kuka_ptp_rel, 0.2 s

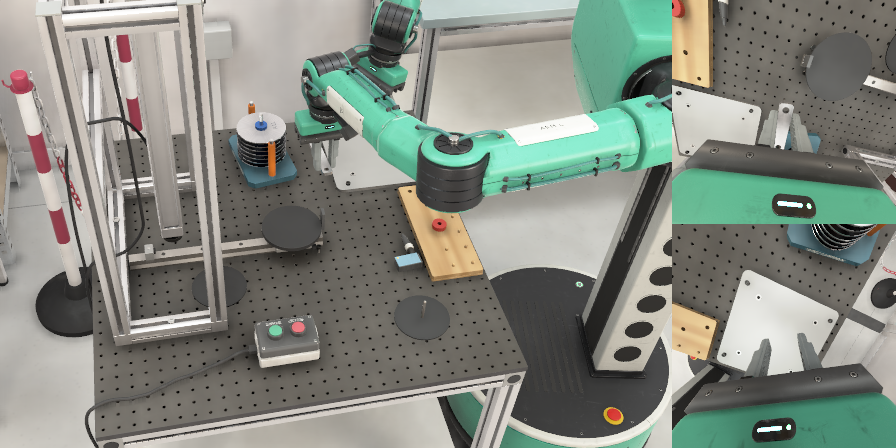R joints 80 41 -91 114 -109 79 28, 546 -131 122, 18 9 -98, 72 -69 7, 40. L joints 90 22 -99 85 91 -81 -9, 637 66 140, 0 0 -100, 95 31 0, 19. Torso joints 638. Base. Camera 652 1314 1231, -2 -70 -71, -100 -1 4

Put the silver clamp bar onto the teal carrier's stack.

R: PTP_REL {A1 0.46, A2 -4.28, A3 -1.32, A4 2.49, A5 0.86, A6 2.00, A7 -0.42}
L: PTP_REL {A1 0.41, A2 -6.60, A3 0.97, A4 -10.42, A5 1.73, A6 -1.54, A7 -2.55}
L: GRIP(11.7)
